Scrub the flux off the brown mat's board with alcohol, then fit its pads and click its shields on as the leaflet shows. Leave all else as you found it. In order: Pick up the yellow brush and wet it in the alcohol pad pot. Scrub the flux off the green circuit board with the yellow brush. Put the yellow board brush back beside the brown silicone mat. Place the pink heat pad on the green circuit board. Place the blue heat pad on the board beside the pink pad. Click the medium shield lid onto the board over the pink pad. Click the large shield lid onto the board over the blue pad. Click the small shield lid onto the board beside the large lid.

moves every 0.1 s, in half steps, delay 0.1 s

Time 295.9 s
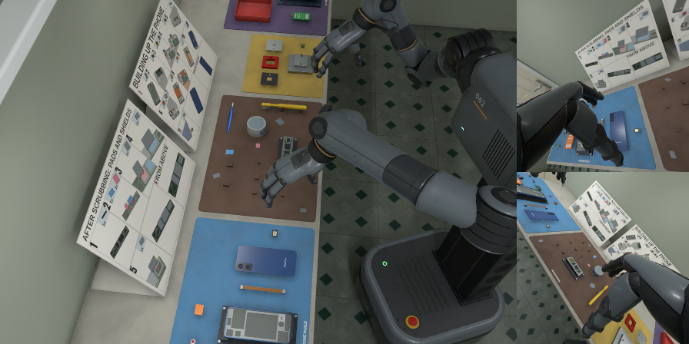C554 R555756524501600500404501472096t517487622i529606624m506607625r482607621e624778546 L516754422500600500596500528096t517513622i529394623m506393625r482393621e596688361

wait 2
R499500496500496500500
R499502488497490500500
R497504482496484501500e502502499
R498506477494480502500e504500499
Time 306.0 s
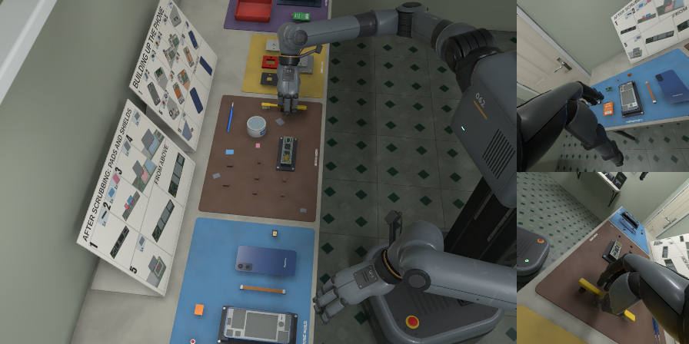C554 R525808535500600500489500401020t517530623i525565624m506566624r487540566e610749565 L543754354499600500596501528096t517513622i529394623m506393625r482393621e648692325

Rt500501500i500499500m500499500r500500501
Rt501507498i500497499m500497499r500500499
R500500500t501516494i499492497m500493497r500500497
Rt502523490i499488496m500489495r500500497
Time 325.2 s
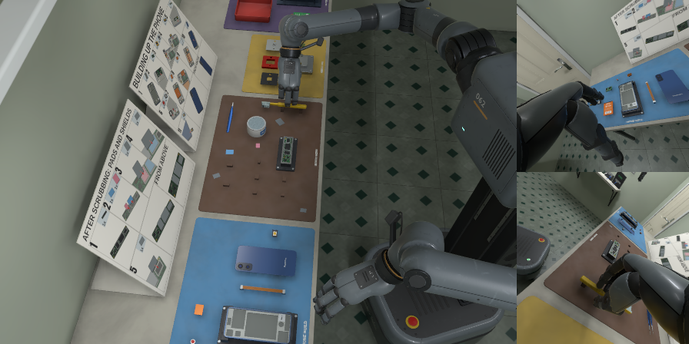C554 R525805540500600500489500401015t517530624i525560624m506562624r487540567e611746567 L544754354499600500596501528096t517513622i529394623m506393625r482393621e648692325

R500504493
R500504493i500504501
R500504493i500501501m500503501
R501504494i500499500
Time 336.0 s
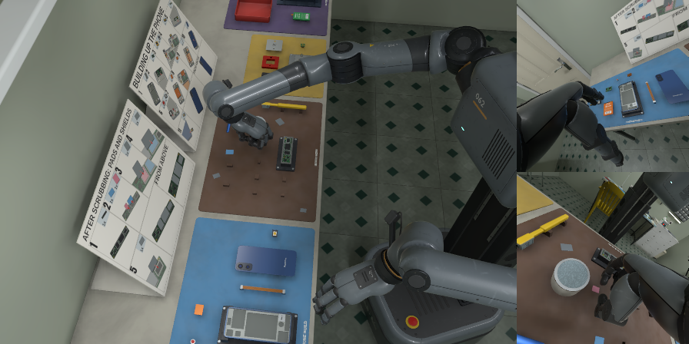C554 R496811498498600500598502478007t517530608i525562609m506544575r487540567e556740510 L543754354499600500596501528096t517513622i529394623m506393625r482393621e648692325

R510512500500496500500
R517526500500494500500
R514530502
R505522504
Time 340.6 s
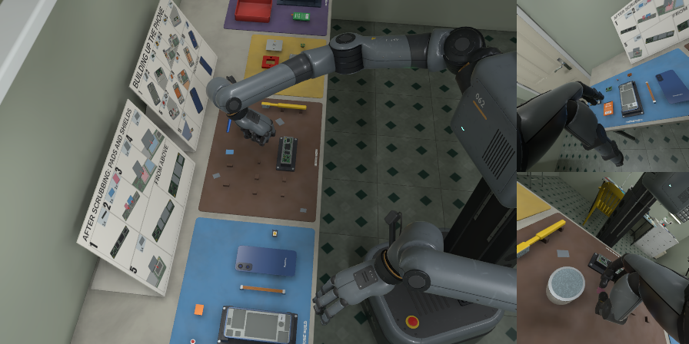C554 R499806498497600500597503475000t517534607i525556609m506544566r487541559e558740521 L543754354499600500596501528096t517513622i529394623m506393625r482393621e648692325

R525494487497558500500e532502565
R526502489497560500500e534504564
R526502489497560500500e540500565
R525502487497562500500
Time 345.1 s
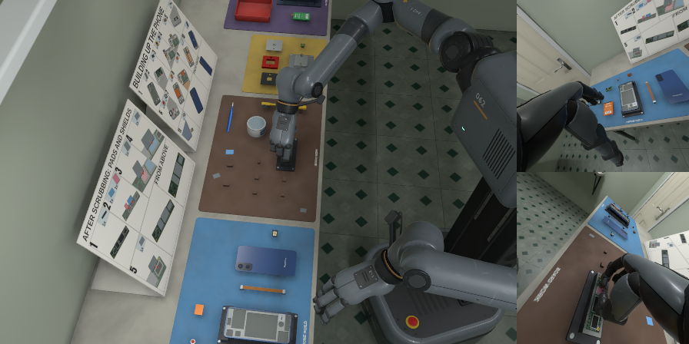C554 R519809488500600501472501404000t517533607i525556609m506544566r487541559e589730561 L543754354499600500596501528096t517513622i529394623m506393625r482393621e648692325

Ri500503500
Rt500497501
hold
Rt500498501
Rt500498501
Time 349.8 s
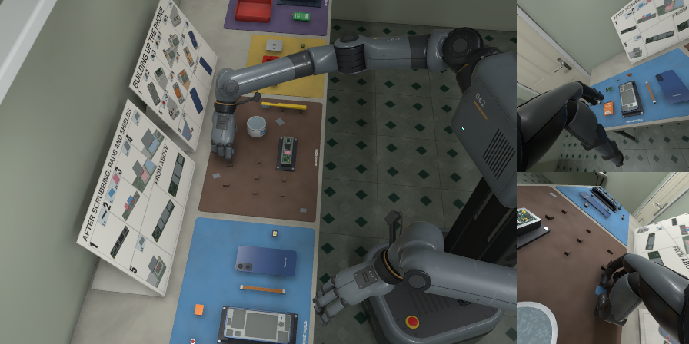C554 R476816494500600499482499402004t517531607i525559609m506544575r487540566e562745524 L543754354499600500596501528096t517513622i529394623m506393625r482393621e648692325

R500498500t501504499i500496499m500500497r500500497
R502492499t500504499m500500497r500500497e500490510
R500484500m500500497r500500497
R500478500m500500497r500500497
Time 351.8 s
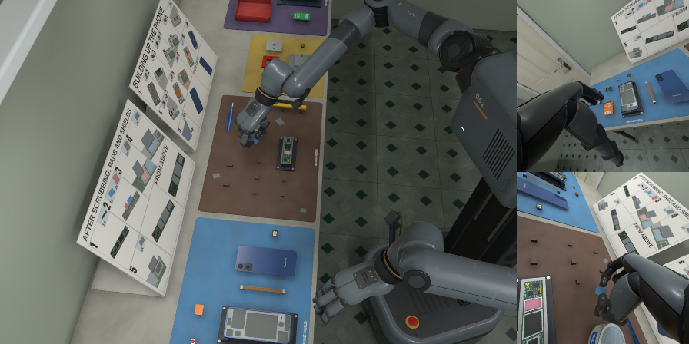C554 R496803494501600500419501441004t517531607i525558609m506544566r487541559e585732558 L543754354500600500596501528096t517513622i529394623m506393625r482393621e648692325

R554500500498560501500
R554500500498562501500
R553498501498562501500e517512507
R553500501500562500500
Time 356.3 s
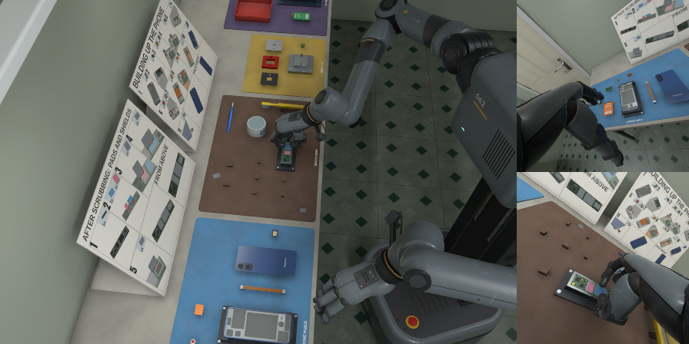C554 R520809495501600498404501527004t517531608i525558609m506545565r487542558e596741562 L544754354499600500596501528096t517513622i529394623m506393625r482393621e648692325

hold
R500502500t501503499i500496498
Rt500501499i500499499
Rt500499500i500501500
Rt500498500i500502500
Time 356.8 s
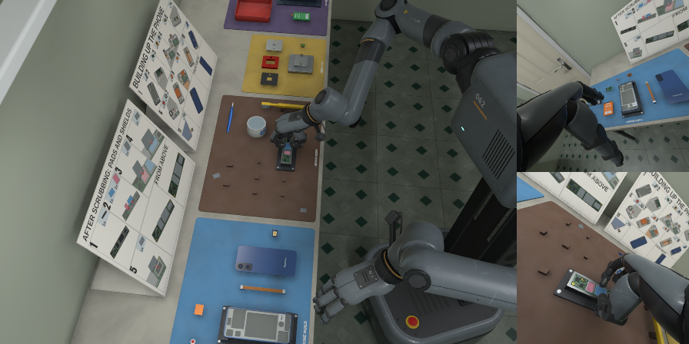C554 R521809495501600498404501527004t517531608i525558609m506545565r487542558e596741562 L543754354499600500596501528096t517513622i529394623m506393625r482393621e648692325

Rt500497500i500502500
Rt500496501i500503500
Rt500496501i500503500
Rt500499500i500504500m500500502r500499501
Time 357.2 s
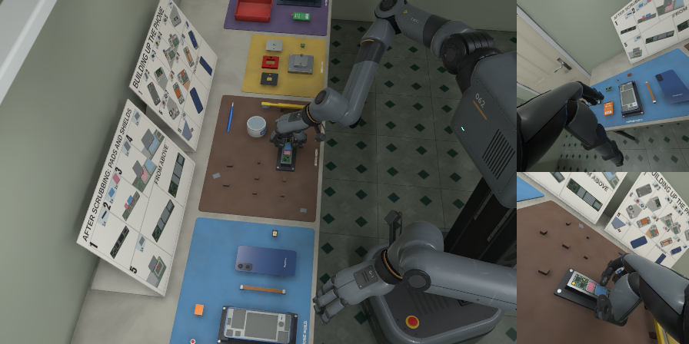C554 R521809495501600498404501527009t517528608i525561609m506545565r487542558e596742562 L543754354499600500596501528096t517513622i529394623m506393625r482393621e648692325

Rt500501500m500499505r500499505
Ri500501500m500500506r500499505
Rt500501500m500500506r500499505
Rm500500505r500499504
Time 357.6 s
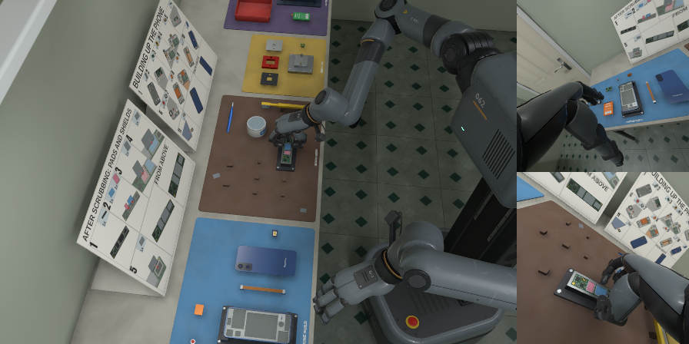C554 R520809495501600498404501527010t517528608i525564609m506544570r487541563e596742562 L543754354499600500596501528096t517513622i529394623m506393625r482393621e648692325

hold
R500496500r500500502
R500482500
R494468499501498502500t500498500i500503500e492474503
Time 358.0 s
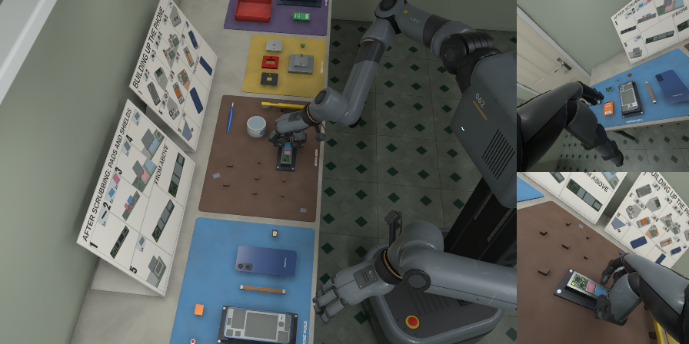C554 R520809495501600498404501527009t517528608i525564609m506544574r487540566e596741562 L543754354499600500596501528096t517513622i529394623m506393625r482393621e648692325

R466468487500492500500e480490492
R434478473500484500500e464512477
R410488464500478500500
R399494459500474500500
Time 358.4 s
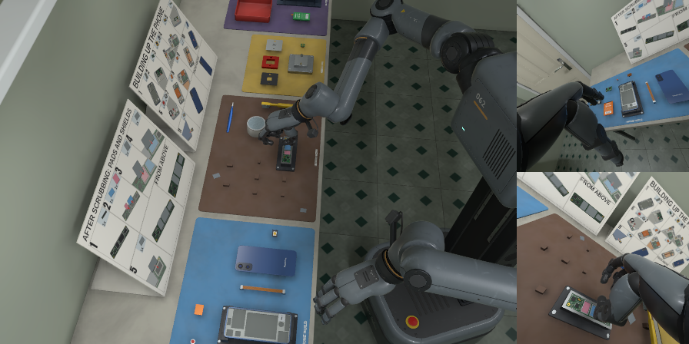C554 R511803492500600499402501518012t517527608i526567609m506544574r487540566e592740560 L544754354499600500596501528096t517513622i529394623m506393625r482393621e648692325

R396498459500474500500
R395498460501474502500
R396498459501474502500
R396498459500474503500e441504432
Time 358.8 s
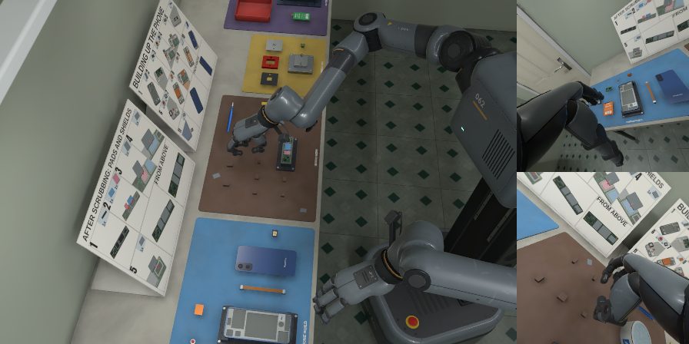C554 R488803483501600499400501499012t517527608i526567609m506544574r487540566e579746549 L543754354499600500596501528096t517513622i529394623m506393625r482393621e648692325

R403504461500476503500
R416510469500478503500
R449522480500486503500
R480532492
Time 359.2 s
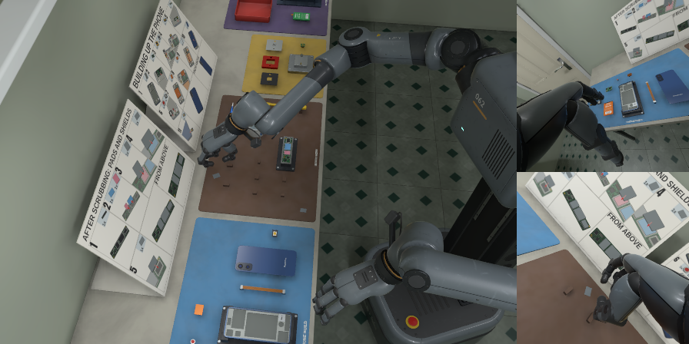C554 R468804475501600498402501482012t517527608i526567609m506544574r487540566e567747533 L543754354499600500596501528096t517513622i529394623m506393625r482393621e648692325

R497528500
R500516503
R500508500500500500500
R500508500
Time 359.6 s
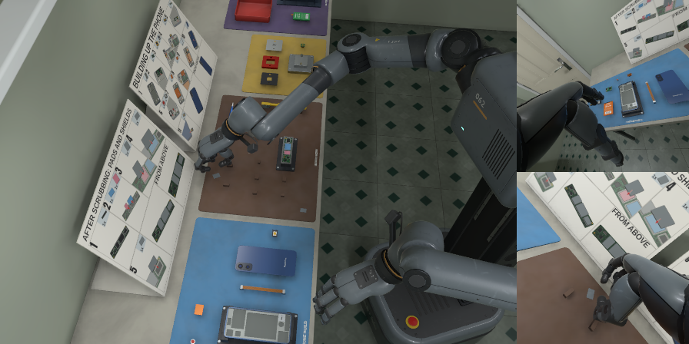C554 R467809475500600498402500481012t517527608i526567609m506544574r487540566e566749530 L543754354499600500596501528096t517513622i529394623m506393625r482393621e648692325

hold
hold
hold
R505514494500494500500
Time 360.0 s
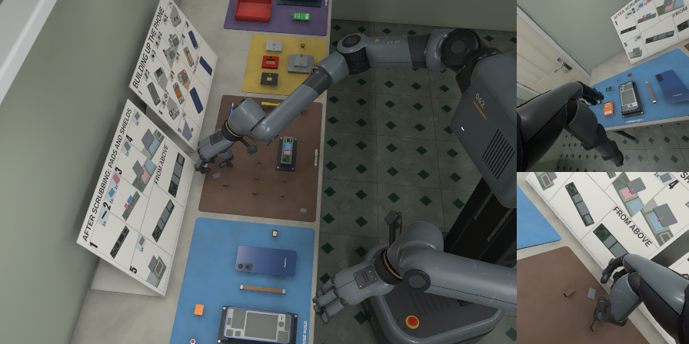C554 R467810475501600499402500481012t517527608i526567609m506544574r487540566e566749529 L543754354499600500596501528096t517513622i529394623m506393625r482393621e648692325

R506528488501490502500
R505532489
R502524496500498500500
R502514499
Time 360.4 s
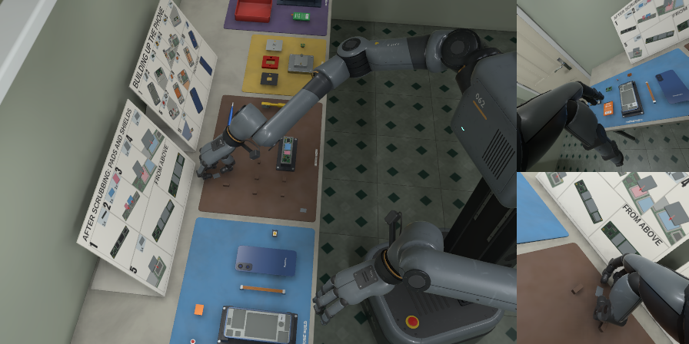C554 R468815473500600499403500476012t517527608i526567609m506544574r487540566e566751528 L543754354499600500596501528096t517513622i529394623m506393625r482393621e648692325

hold
Rt500499500
hold
Rt500499500
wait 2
R500502500
R500504500
hold
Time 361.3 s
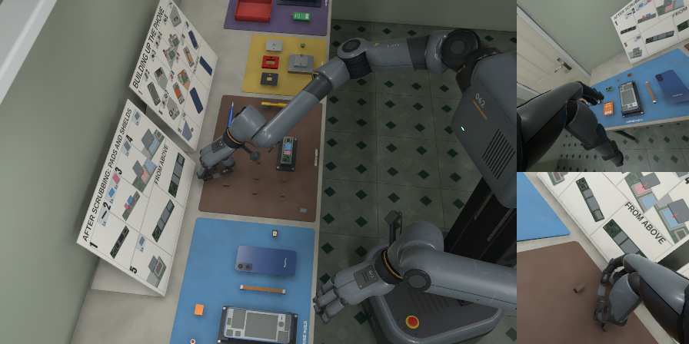C554 R468816473500600499403500476013t517526607i526566609m506544574r487540566e566752528 L544754354499600500596501528096t517513622i529394623m506393625r482393621e648692325

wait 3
R500500500t501502500i500497500
Rt500505500i499495500
hold
Ri500495500
Ri500495500
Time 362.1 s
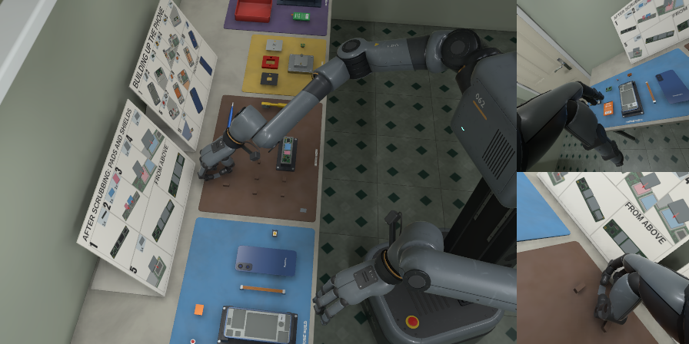C554 R468816473500600499403500476006t517530607i525562609m506544574r487540566e566752528 L543754354499600500596501528096t517513622i529394623m506393625r482393621e648692325

Rt500499500i500498500
hold
Rt501502499i500498498m500500497r500500497
hold
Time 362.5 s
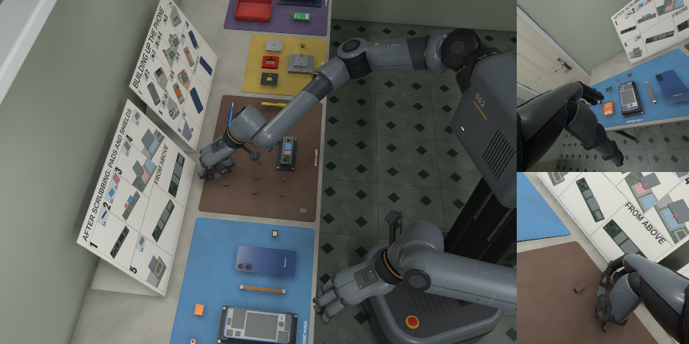C554 R468816473500600499403500476006t517530607i525560609m506544574r487540566e566752528 L543754354499600500596501528096t517513622i529394623m506393625r482393621e648692325

Rt501504499i500496498m500500497r500500497
Rm500500497r500500497
R500492500m500500497r500500497
R500484500m500500497r500500497
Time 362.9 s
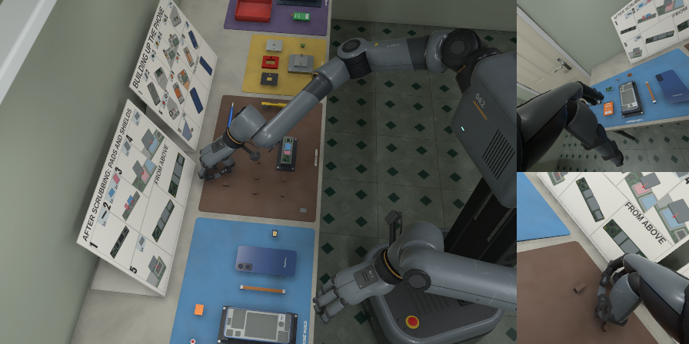C554 R468816473500600499403500476006t517530607i525560609m506544570r487540562e566752528 L543754354499600500596501528096t517513622i529394623m506393625r482393621e648692325

R500480500m500500497r500501497
R502480499
hold
R500496500
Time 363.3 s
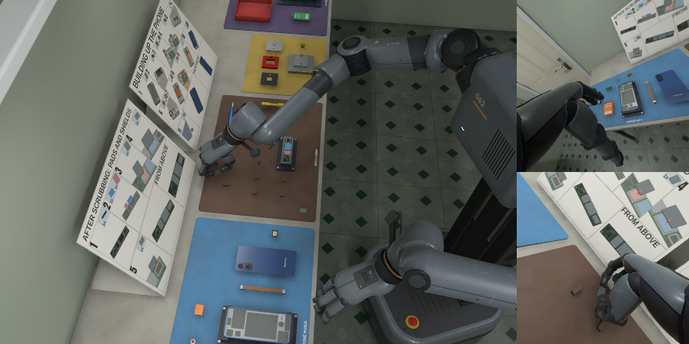C554 R468812473500600499403500476006t517530608i525560609m506544567r487541559e566751529 L543754354499600500596501528096t517513622i529394623m506393625r482393621e648692325

Rm500500499r500501499
hold
R500496500
R500478500
R507458503500502500500
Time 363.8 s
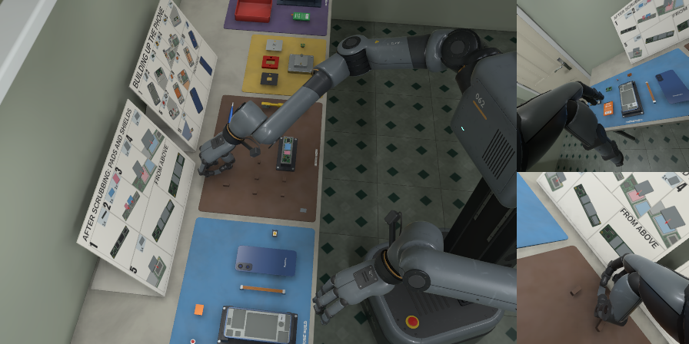C554 R468812473500600499403500476006t517530608i525560609m506544566r487542558e566750529 L543754354499600500596501528096t517513622i529394623m506393625r482393621e648692325

R539454514500510500500e515480546
R576466524500520500500e537486569
R603482534500528500500e554492579
R617494539499532498500e559492576
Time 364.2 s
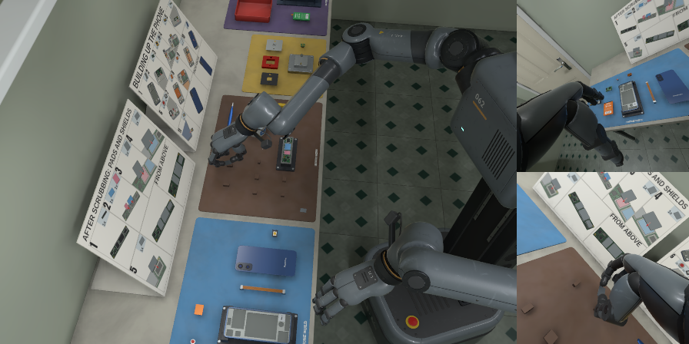C554 R479803476499600499401499486006t517530608i525560609m506544566r487542558e570747538 L543754354500600500596500528096t517513622i529394623m506393625r482393621e648692325

R621502541499534498500e562490569
R620504540499534498500e562486562
R617502539499532498500e557482552
R609504535500530497500e552480544
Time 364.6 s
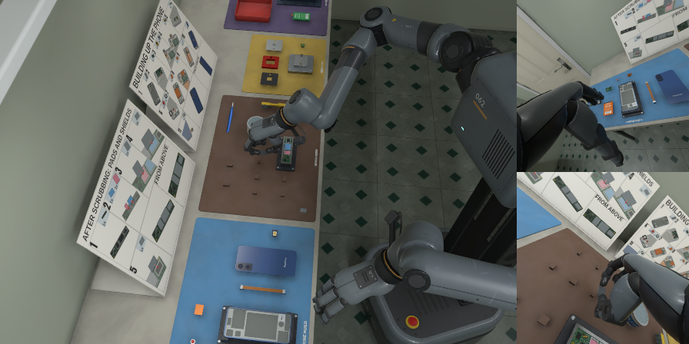C554 R505803485499600498401499511006t517530608i525560609m506544566r487542558e584745553 L543754354500600500596501528096t517513622i529394623m506393625r482393621e648692325

R578516526500522497500
R546526516500512497500
R519524506
R504514502
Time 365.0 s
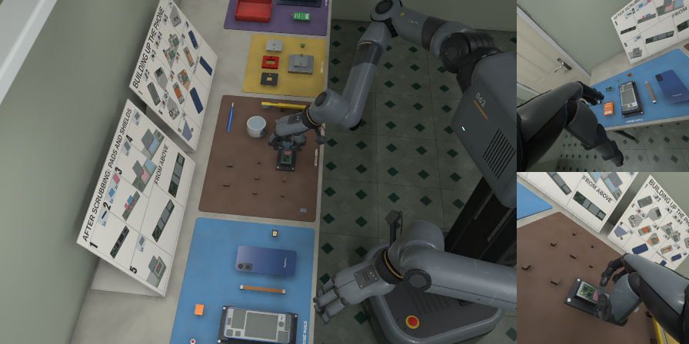C554 R520806490500600499403500525006t517530608i525560609m506544566r487542558e592743560 L544754354499600500596501528096t517513622i529394623m506393625r482393621e648692325

R500508500
R501506502
R501504502
hold
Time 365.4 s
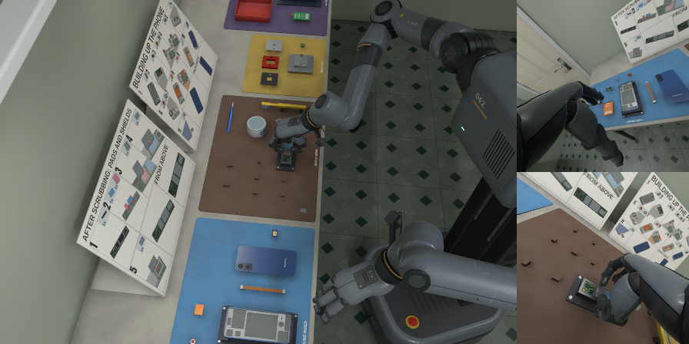C554 R520808490500600499403501525006t517530608i525560609m506544566r487542558e593744560 L543754354499600500596501528096t517513622i529394623m506393625r482393621e648692325

hold
R500500500500502500500
hold
hold
R500502500
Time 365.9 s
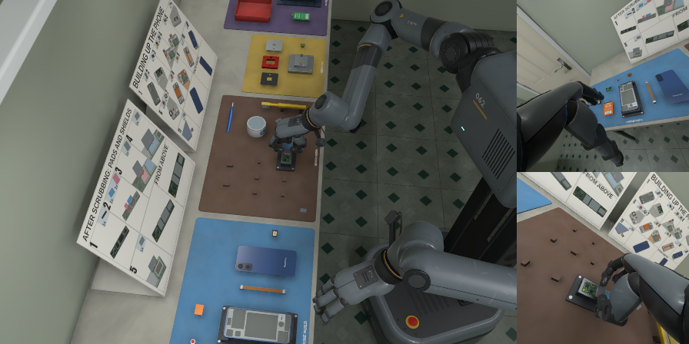C554 R520808490500600499403501525006t517530608i525560609m506544566r487542558e593744560 L543754354499600500596501528096t517513622i529394623m506393625r482393621e648692325

R500506500
R500508500
R500510500
R502510499
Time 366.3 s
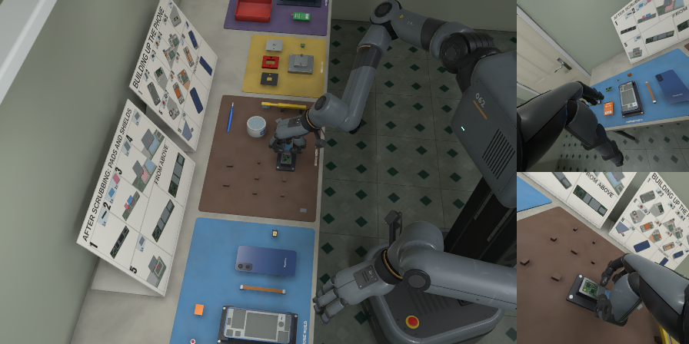C554 R520809490500600499403501525006t517530608i525560609m506544566r487542558e593745559 L543754354499600500596501528096t517513622i529394623m506393625r482393621e648692325

R502508499
R500508500
R500508500
R500508500
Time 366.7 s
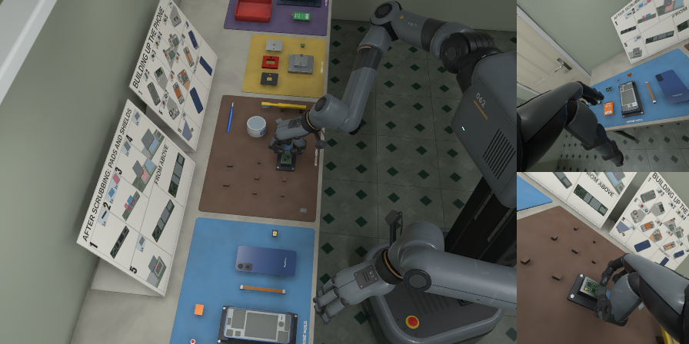C554 R520810490500600499403500525006t517530607i525560608m506544566r487542558e593745559 L544754354499600500596501528096t517513622i529394623m506393625r482393621e648692325

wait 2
R501504502
R501502502t500503499i500498500
Rt500501500i500499500
Rt500499500i500501500
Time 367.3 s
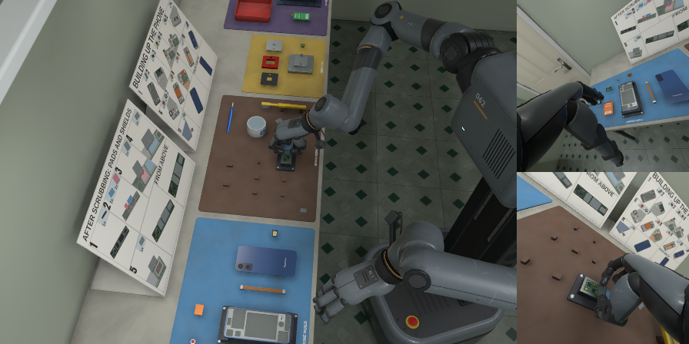C554 R520810490500600499403500525006t517529607i525560608m506544566r487542558e593745559 L543754354499600500596501528096t517513622i529394623m506393625r482393621e648692325

Rt500498500
R500502500t500497500i500502500
Rt500497500i500503500
hold
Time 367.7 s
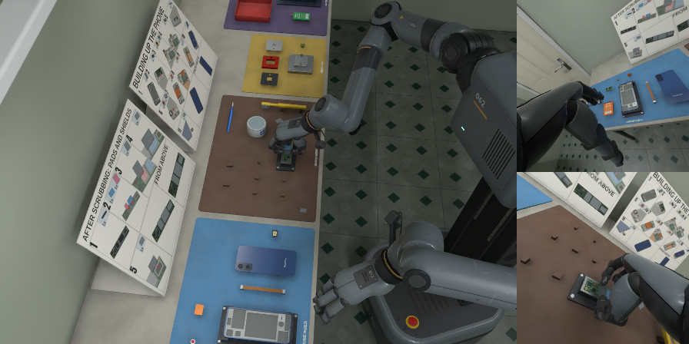C554 R520810490500600499403501525009t517527607i525561608m506544566r487542558e593745559 L543754354499600500596501528096t517513622i529394623m506393625r482393621e648692325

hold
Rt500499500
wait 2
R500480500
R500462503500494500500t500497500i500505500m500500501r500499501
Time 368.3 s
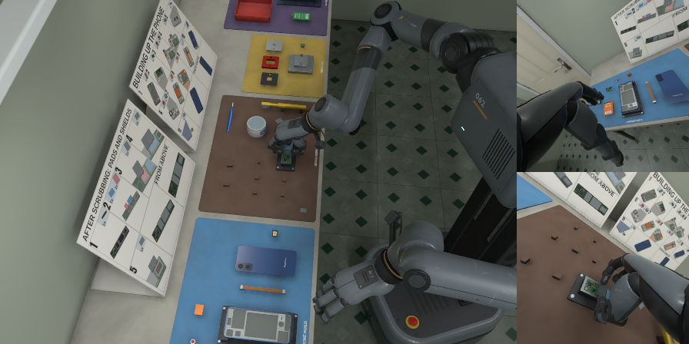C554 R520810490501600499403501525012t517526607i525563608m506544566r487542558e593745559 L543754354499600500596501528096t517513622i529394623m506393625r482393621e648692325

R498464514500472500500i500507500m500499505r500499505
R496478525502452499500m500500506r500498506
R495490531502442499500i500503501m500500506r500499506
R493498532500438500500m500500504r500499504
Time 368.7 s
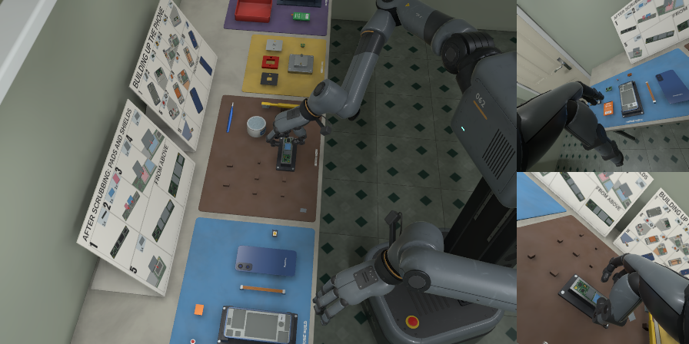C554 R519803493501600500400501501017t517523607i526570608m506544571r487540563e596735564 L543754354499600500596501528096t517513622i529394623m506393625r482393621e648692325

R493500532500438500500m500500503
R495500531499438498500
R495500531499440498500r500500501
R493500532500442500500
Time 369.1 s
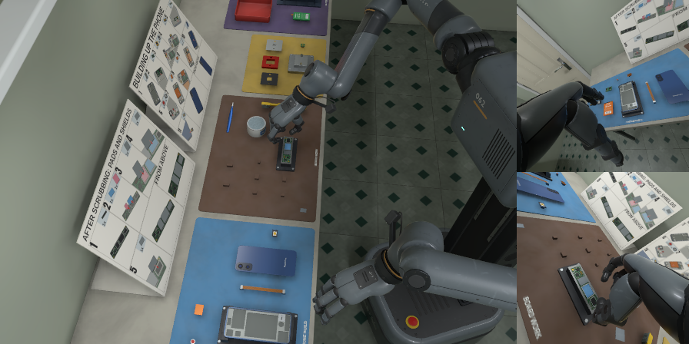C554 R518803500501600500410501456018t517523607i526571609m506544574r487540566e599719567 L543754354499600500596501528096t517513622i529394623m506393625r482393621e648692325

R492500530500448500500
R491498526500454500500
R495500523502456499500
R498500524502452499500
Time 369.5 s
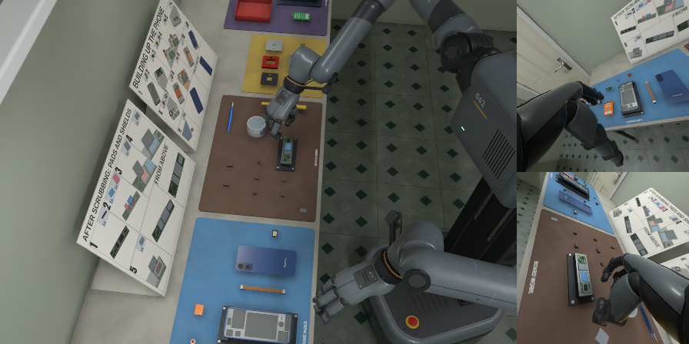C554 R516803506500600500433500426018t517523607i526571609m506544575r487540567e598711565 L543754354499600500596501528096t517513622i529394623m506393625r482393621e648692325

R498500524502448499500
R496500525500442500500e481528494
R494500526499438498500e473536490
R494498529500438497500
